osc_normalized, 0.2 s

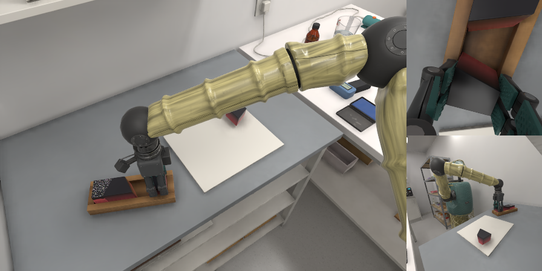R 656 100 916, 0 0 -100, 97 -22 0, 54. Camera 247 110 1568, 60 -22 -76, -37 -93 -2

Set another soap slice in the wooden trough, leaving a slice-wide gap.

[0.000, 0.000, -0.005, 0.000, 0.000, 0.000, -0.17]
